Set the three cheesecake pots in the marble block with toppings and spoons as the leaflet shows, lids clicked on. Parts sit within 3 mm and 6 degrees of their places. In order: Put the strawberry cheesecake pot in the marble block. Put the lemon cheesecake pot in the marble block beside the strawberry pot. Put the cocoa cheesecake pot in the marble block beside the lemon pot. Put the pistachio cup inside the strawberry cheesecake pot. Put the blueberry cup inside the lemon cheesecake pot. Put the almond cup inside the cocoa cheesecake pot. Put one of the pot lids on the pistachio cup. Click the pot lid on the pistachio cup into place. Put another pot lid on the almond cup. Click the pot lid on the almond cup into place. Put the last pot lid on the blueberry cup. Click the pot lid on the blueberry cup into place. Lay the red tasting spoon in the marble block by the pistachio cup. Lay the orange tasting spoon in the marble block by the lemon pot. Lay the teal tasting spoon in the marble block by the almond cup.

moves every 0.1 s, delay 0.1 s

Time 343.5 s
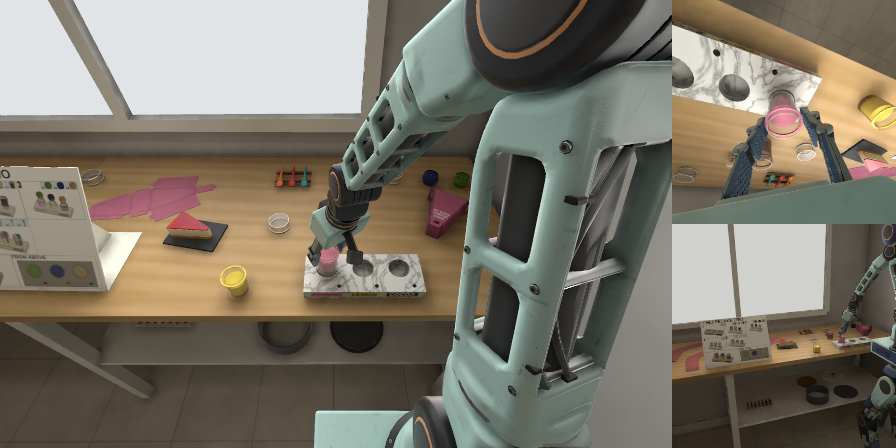C548 R491648360482595525417500444057e527510294

R500512500
R500511500
R500509500
R500505500500500500514
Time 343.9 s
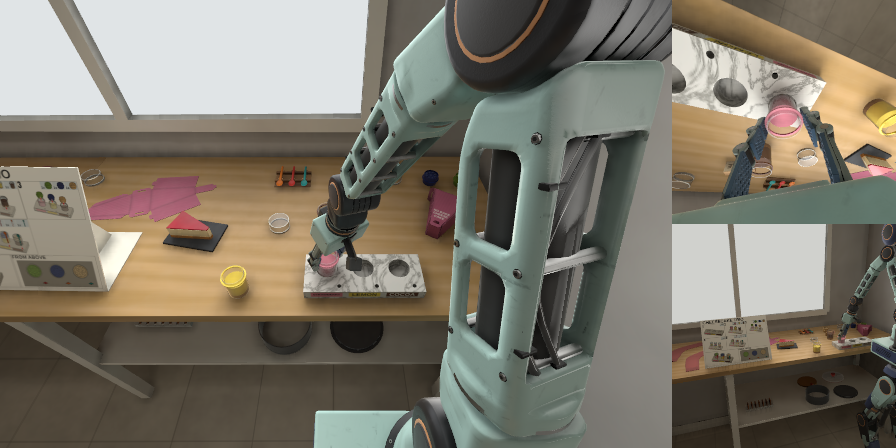C548 R491653359482595525418500443057e526512298

R500502500
hold
hold
hold
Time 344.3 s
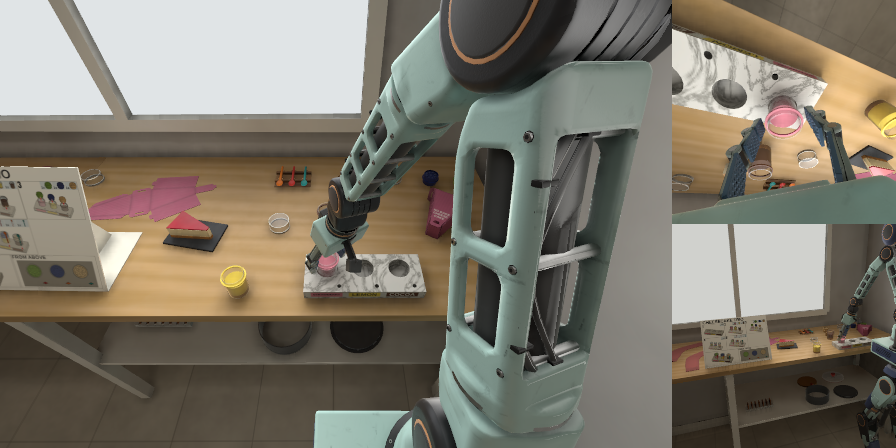C548 R491654360482595525418500443072e525513299

hold
R502487498
R501473496500499500500
R491466493500498500500
R477468492500497500512
